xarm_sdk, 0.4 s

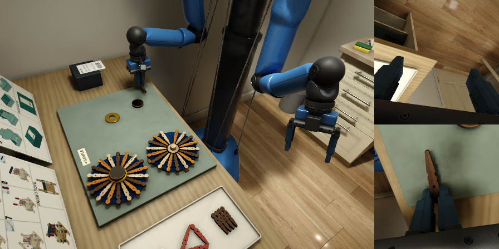R 279 -268 48, 0 0 -100, 94 -35 0, 11. L 325 461 201, 29 29 -91, -4 96 29, 94. Base. Camera 873 402 693, -59 -38 -72, -61 79 8
right.set_servo_cartesian([279.0, -267.6, 48.0, 179.8, 0.0, 69.7])
right.set_gripper_position(101)
left.set_servo_cartesian([325.1, 460.6, 201.0, 162.5, 16.6, 177.4])
left.set_gripper_position(850)
base.move(0.0, 0.0, 0.0)

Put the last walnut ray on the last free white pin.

right.set_servo_cartesian([317.9, -181.2, 65.0, 180.2, 0.0, 65.4])
right.set_gripper_position(2)
left.set_servo_cartesian([325.3, 460.6, 200.9, 162.5, 16.6, 177.4])
base.move(-0.1, -0.1, 0.0)
